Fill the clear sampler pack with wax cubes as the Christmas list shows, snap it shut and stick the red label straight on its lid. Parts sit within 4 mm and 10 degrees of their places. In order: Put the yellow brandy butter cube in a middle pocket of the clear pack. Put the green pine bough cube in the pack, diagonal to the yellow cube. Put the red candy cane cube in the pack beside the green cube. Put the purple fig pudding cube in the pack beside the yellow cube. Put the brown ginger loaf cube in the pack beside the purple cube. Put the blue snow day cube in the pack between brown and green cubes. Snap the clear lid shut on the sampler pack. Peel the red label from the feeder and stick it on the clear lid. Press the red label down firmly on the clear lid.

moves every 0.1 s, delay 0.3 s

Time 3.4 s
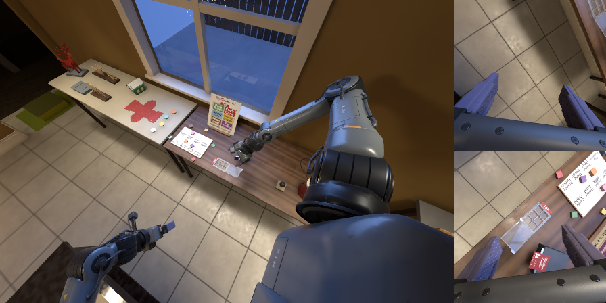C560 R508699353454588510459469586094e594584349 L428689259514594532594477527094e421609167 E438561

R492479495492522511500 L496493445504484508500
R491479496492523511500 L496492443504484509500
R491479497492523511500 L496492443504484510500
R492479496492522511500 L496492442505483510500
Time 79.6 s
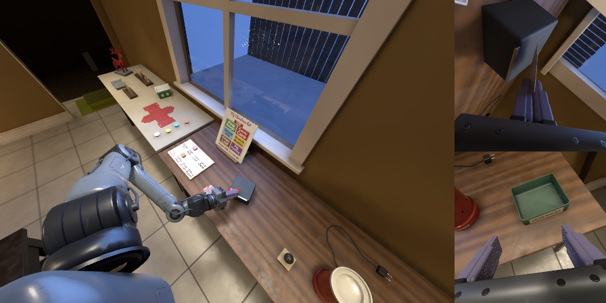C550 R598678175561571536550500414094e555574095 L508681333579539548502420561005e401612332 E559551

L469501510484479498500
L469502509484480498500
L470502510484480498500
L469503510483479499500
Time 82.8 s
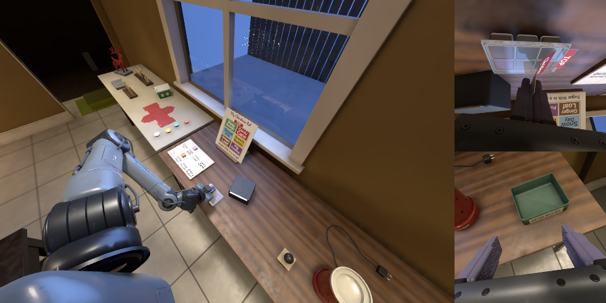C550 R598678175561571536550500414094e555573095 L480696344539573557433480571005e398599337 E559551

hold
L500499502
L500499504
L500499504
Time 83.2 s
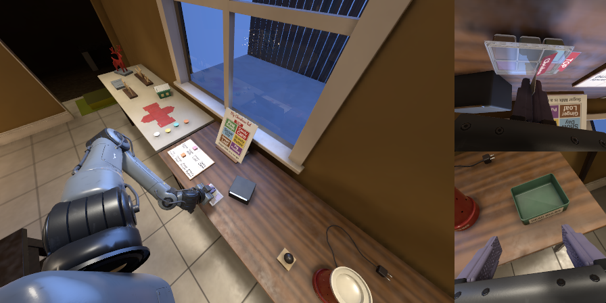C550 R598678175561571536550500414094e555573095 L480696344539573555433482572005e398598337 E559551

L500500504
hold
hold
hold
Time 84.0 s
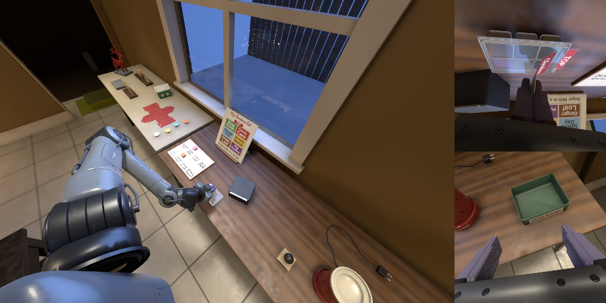C550 R598678175561571536550500414094e555573095 L480696345540573555432483572005e398596338 E559551

L497503501488500489500
L498503501489500490500
L499503501492500493500
L499503501495500496500
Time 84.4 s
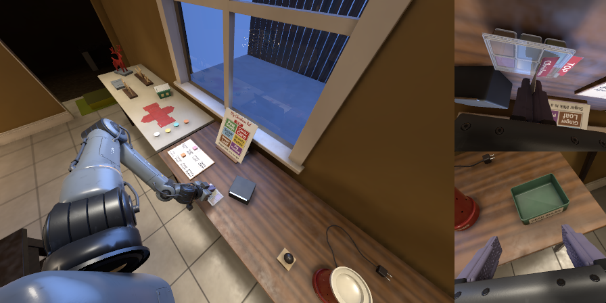C550 R598678175561571536550500414094e555573095 L480697346549574546432500573005e399590340 E559551

L499502500498500498500
hold
hold
L500501500500500500510
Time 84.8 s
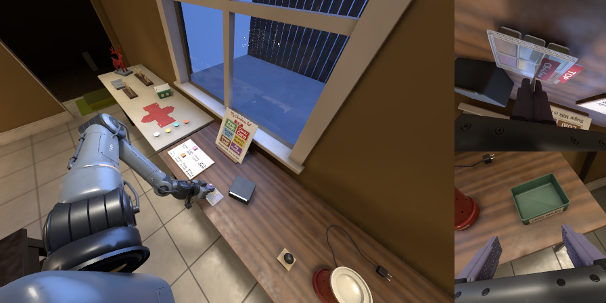C550 R598678175561571536550500414094e555573095 L479698346556574538432515572005e399586341 E559551

L500501500500500500508
hold
hold
hold
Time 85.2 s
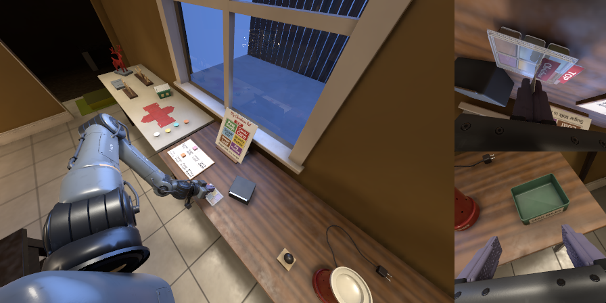C550 R598678175561571536550500414094e555573095 L479698346557573537432515572005e399586341 E559551

hold
hold
hold
hold
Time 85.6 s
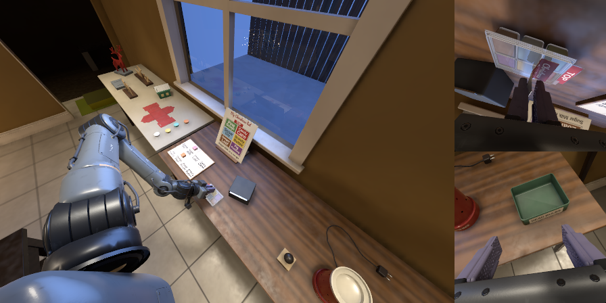C550 R598678175561571536550500414094e555573095 L479699346556574538432515572013e399586341 E559551

L500501501498500498500
L499502501496500497500
L499504501496500497500
L499505501
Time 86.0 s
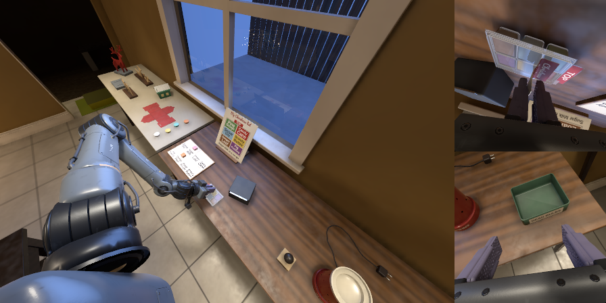C550 R598678175561571536550500414094e555573095 L479699346557573537432516572013e399586341 E559551

L500505500499500499500
L500505500500500499513
L500505499500500500500
L500505499500500501526
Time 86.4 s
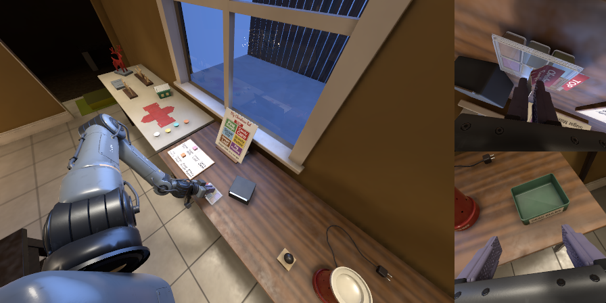C550 R598678175561571536550500414094e555573095 L479700347560573534433521571014e399586341 E559551

L502504497501500502500
L504504495502500503538
L504503494503500504500
L503504494504500505500
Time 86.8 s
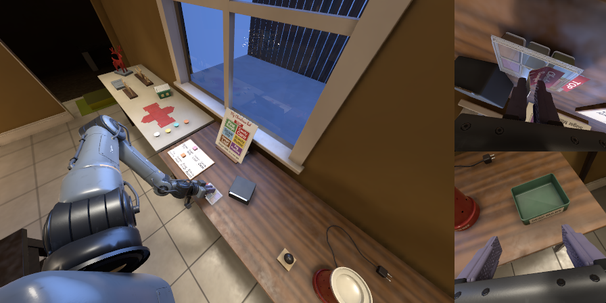C550 R598678175561571536550500414094e555574095 L479701346560573534433521571021e399587341 E559551

L504505492504500505500
L506504490503500504500
hold
hold
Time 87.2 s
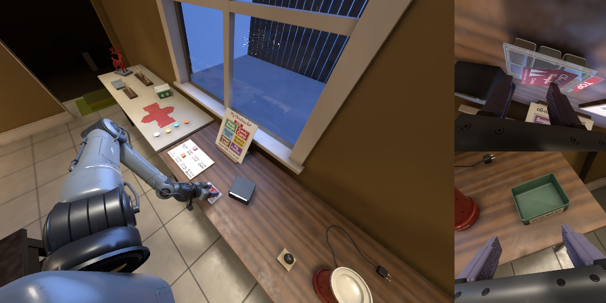C550 R598678175561571536550500414094e555574095 L481701345555573539432513572054e398590340 E559551

hold
hold
L500503498
hold
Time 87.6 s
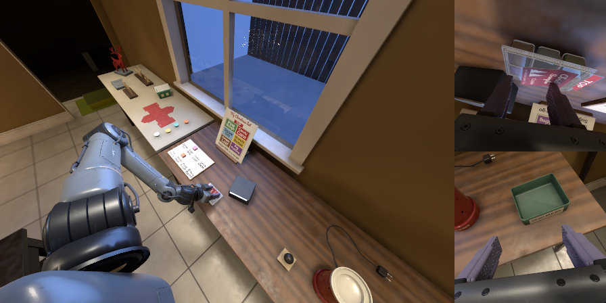C550 R598678175561571536550500414094e555573095 L482701343553574541432509573054e398593339 E559551

L500501498
L500497498499500500482
L500493499
L500490501500500500460
L498492501501499501500
L497495501503497502500
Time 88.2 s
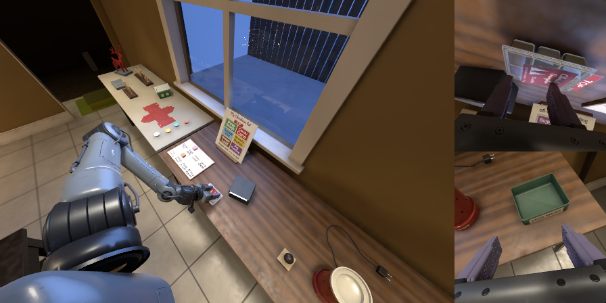C550 R598678175561571536550500414094e555573095 L482700342553574541432509573054e398593339 E559551

L497499500503498503500
L497502501503499503500
L498504502
L499507501
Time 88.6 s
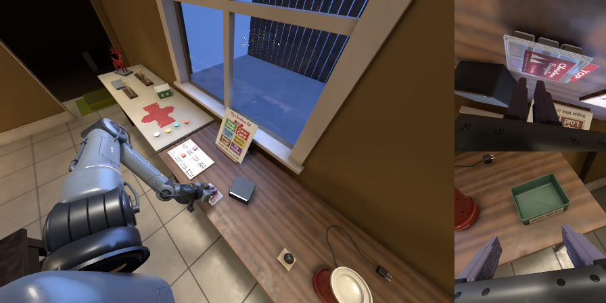C550 R598678175561571536550500414094e555573095 L482697343551574543430507571014e399590340 E559551

L500509499
L500509499
L500508500
L500506500
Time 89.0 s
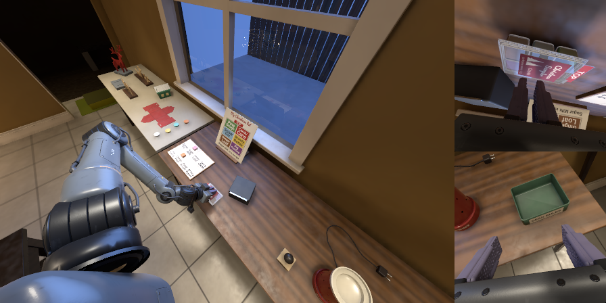C550 R598678175561571536550500414094e555573095 L481699343549574546429503571014e398593339 E559551

L500505500501500502500
L500505500503500503500
L500504500503500504500
L500504499503500504500
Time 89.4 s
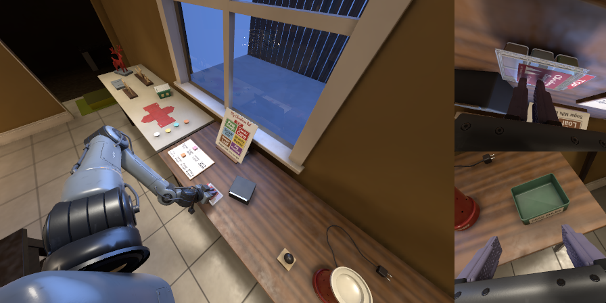C550 R598678175561571536550500414094e555573095 L481701343549574546429503571014e398596338 E559551

L500504499502500503500
hold
hold
L499498499
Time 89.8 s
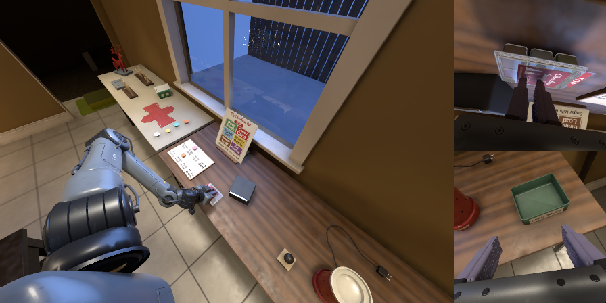C550 R598678175561571536550500414094e555574095 L481702343546574549429497571014e398598337 E559551

L497491499500501501526
L496478506
L494469516500500500540
L493471532500500500540
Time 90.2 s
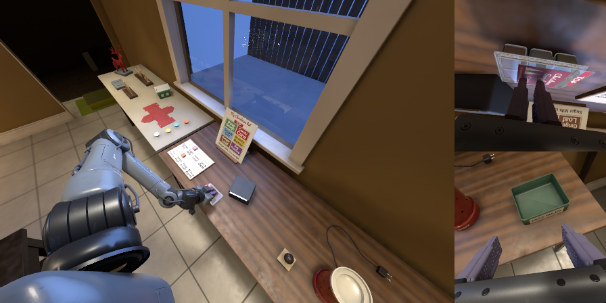C550 R598678175561571536550500414094e555573095 L481701343545574550429496571014e398598337 E559551

L493477546500500500540
L493479552500500500540
L492479553500500500528
L492479552
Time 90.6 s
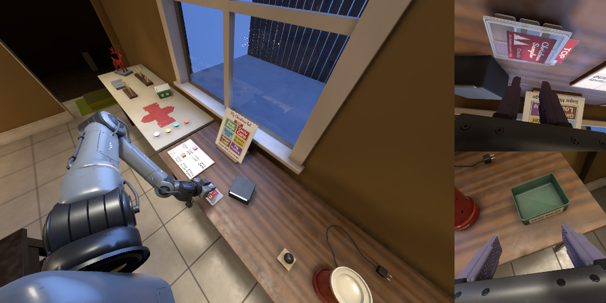C550 R598678175561571536550500414094e555573095 L478690350545574550430495571038e400581343 E559551

L493480551
L494482546
L494485539
L496490526
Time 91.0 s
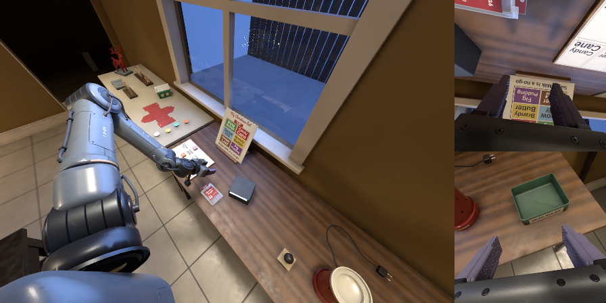C550 R598678175561571536550500414094e555573095 L475681374545574550430495571069e405562345 E559551

L498494515
L499497507
hold
L500500500
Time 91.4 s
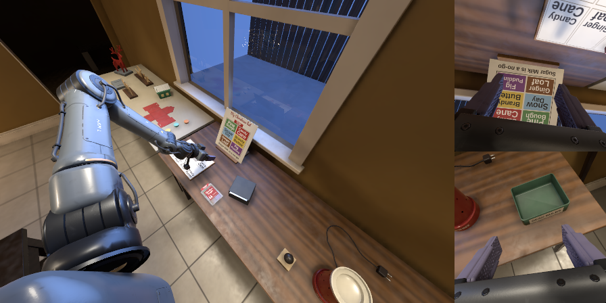C550 R598678175561571536550500414094e555573095 L473674391545574549430495571080e407554345 E559551

hold
hold
hold
hold
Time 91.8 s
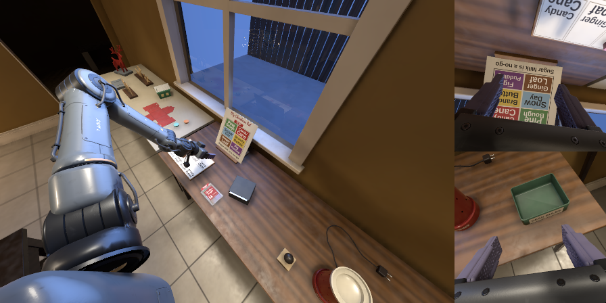C550 R598678175561571536550500414094e555573095 L472673392545574549430495571080e407554345 E559551

hold
hold
hold
hold
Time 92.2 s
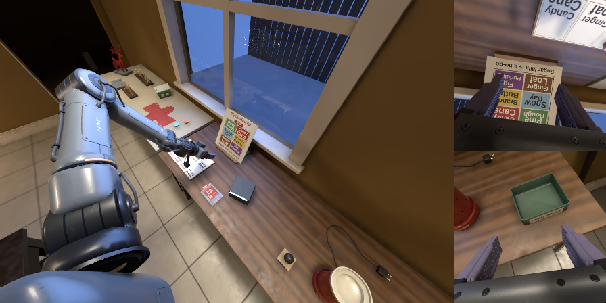C550 R598678175561571536550500414094e555573095 L472673392545574550430495571080e407554345 E559551

hold
hold
hold
hold
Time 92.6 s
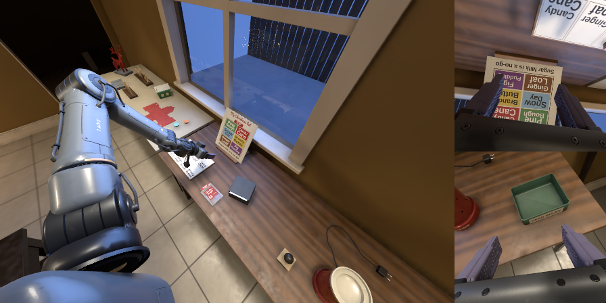C550 R598678175561571536550500414094e555573095 L472673392545574550430495571080e407554345 E559551

done
